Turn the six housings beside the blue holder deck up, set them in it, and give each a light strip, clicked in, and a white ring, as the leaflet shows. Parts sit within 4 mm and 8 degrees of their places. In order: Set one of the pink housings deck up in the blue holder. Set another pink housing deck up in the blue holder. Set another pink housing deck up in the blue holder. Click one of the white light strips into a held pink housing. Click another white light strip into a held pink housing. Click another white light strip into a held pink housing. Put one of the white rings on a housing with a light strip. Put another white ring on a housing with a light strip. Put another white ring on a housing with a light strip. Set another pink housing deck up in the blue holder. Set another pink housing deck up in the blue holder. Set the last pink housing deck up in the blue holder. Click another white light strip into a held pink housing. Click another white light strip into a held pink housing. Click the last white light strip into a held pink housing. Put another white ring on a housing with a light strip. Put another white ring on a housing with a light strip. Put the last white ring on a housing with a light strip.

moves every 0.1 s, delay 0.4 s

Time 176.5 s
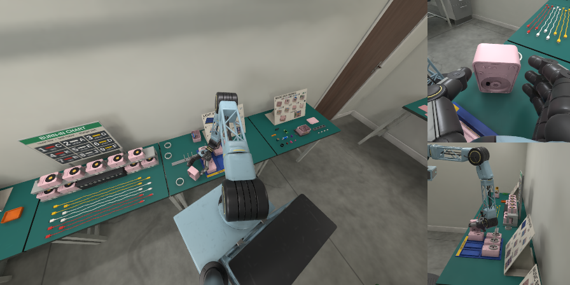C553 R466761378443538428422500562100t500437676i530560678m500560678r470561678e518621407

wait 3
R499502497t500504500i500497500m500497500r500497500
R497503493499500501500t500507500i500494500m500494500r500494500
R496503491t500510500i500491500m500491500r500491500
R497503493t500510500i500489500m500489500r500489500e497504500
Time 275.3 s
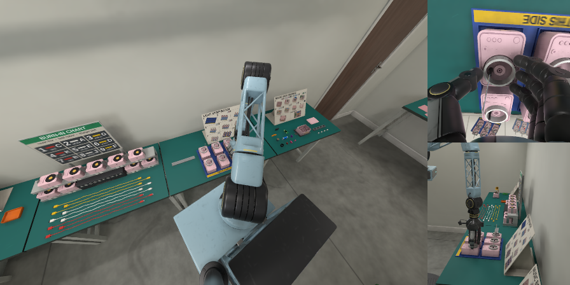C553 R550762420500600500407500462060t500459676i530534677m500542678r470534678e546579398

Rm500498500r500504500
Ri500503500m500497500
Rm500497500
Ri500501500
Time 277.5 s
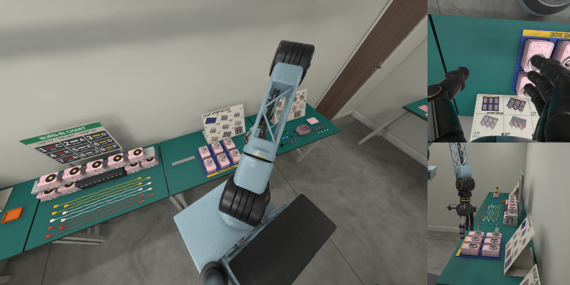C553 R591727426500600500407500462110t500433676i530565678m500566679r470565678e571555377

R499500499
hold
hold
hold
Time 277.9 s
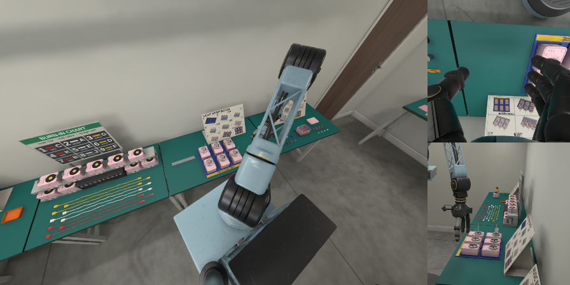C553 R600727428500600500407500462110t500432676i530565678m500566679r470565678e576557375

hold
hold
R500500500
hold
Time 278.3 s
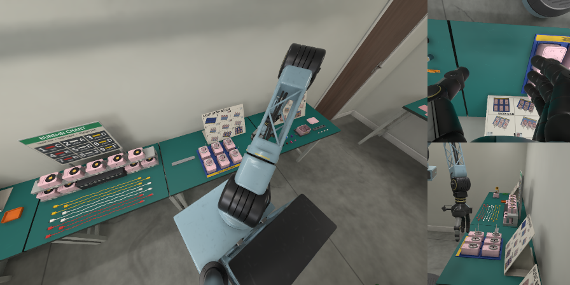C553 R600727427500600500407500462110t500432676i530565678m500566679r470565678e576557376

hold
hold
hold
hold
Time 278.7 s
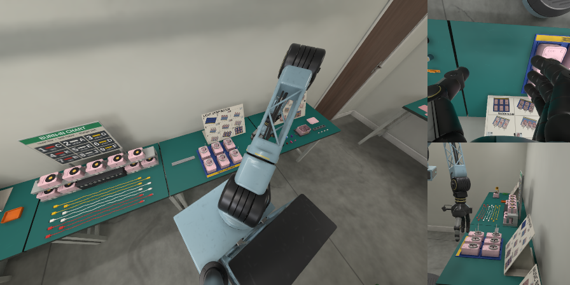C553 R600727427500600500407500462110t500432676i530565678m500566679r470565678e576557376

hold
hold
hold
hold
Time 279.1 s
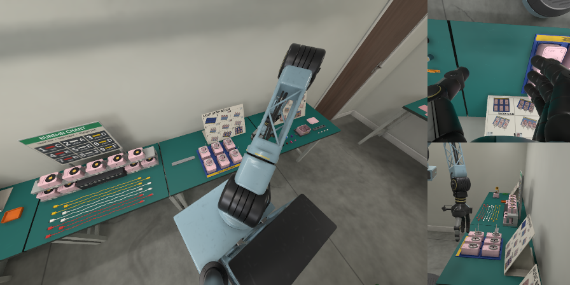C553 R600727427500600500407500462110t500432676i530565678m500566679r470565678e576557376

done
